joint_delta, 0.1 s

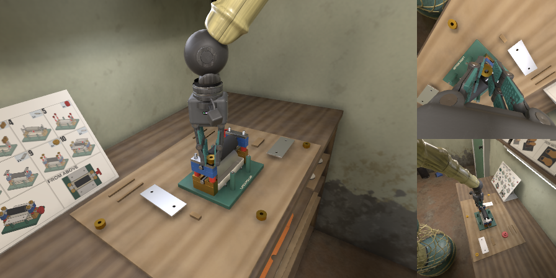R joints 140 8 15 106 -24 -39 99, 730 -148 147, 0 1 -100, 96 29 1, 20. Torso joints 609. Base. Camera 519 302 464, 38 -79 -48, -91 -40 -5

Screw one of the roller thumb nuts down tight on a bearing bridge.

R509445454496610511687491 T499 B500500500
